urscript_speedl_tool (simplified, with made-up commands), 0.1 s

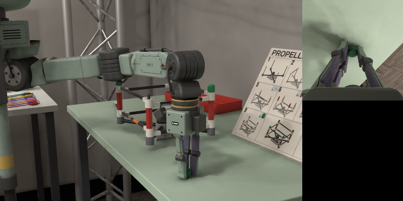R 72 368 944, 0 100 0, -60 -1 -80, 20. Base. Camera 389, -1 21 98, 100 3 0

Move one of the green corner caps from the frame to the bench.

speedl(in_tool([0.000, 0.000, 0.000, 0.00, 0.00, 0.00]), a=5)
rq_move(187)
set_base([0.000, 0.000, 0.00])
